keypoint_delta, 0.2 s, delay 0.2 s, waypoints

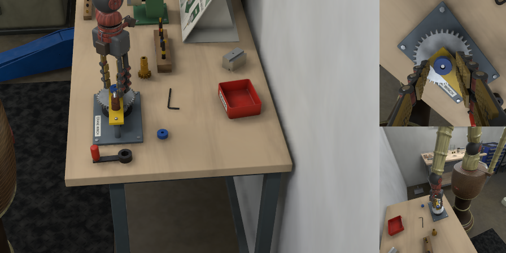R -201 1083 1407, 0 100 -1, 84 0 -54, 44. Camera 1181, 1 66 75, 100 -1 0

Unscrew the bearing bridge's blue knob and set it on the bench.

R502501499520499487475500516
